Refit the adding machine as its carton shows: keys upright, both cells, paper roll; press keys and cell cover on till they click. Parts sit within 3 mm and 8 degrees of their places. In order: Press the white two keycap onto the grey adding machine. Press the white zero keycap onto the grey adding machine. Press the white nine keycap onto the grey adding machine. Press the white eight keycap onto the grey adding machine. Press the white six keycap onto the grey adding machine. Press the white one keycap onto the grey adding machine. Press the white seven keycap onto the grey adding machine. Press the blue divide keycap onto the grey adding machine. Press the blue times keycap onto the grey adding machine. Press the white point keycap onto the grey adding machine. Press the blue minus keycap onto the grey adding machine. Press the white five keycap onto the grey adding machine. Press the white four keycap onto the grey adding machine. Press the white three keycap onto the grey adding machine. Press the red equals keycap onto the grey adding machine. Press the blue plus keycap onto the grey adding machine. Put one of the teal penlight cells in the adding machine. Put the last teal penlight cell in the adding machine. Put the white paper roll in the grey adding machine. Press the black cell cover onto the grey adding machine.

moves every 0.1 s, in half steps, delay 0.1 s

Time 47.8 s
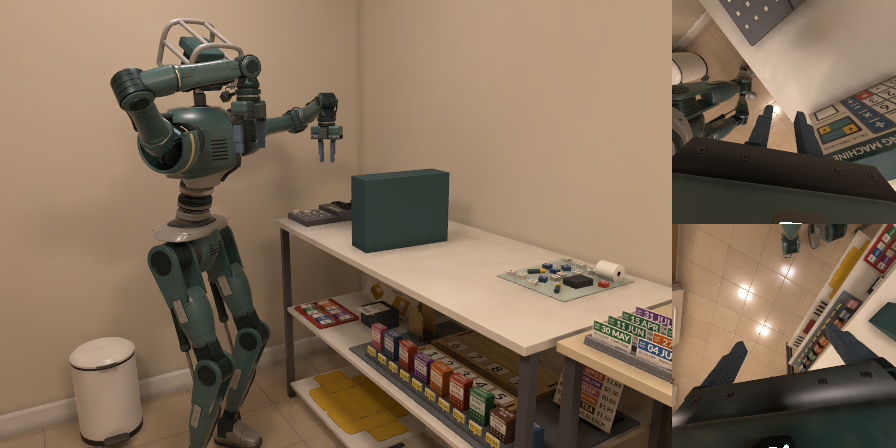C514 R442542637500600500535500594110e378500597 L491568770499600499596501473030e457536836

L518484472
L506496491500494500500
hold
hold
hold
B503498500
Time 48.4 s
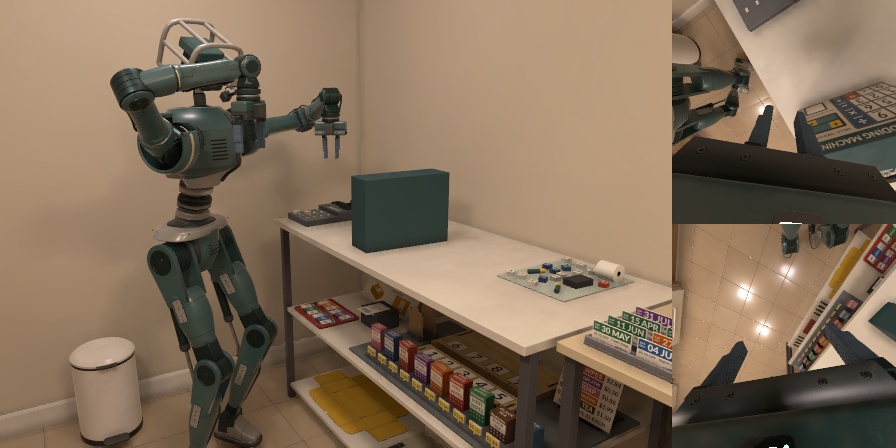C514 R442542637500600500535500594110e378500597 L494565765500600500599500483030e465534829

B507496500
B512493500
L502500499 B516489500
B521486500
B526483500
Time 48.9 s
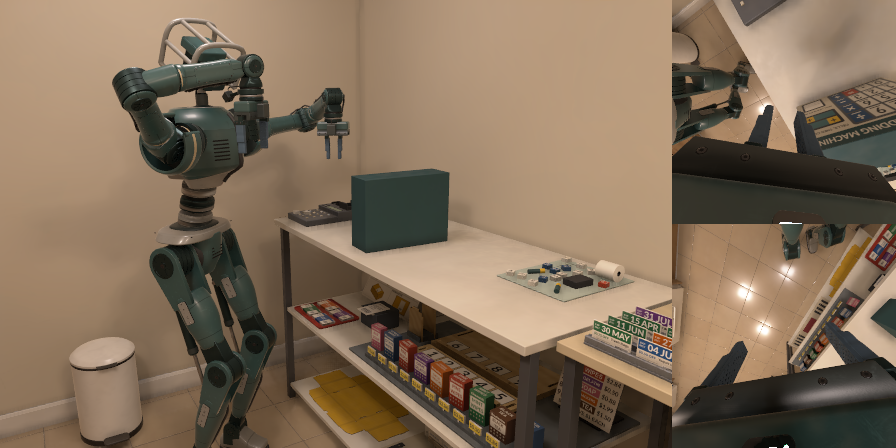C514 R445542633500600500535500594110e381500593 L497565761500600500599500483030e468534825

B531481500
B535478500
B539476500
B543473500
B546470500
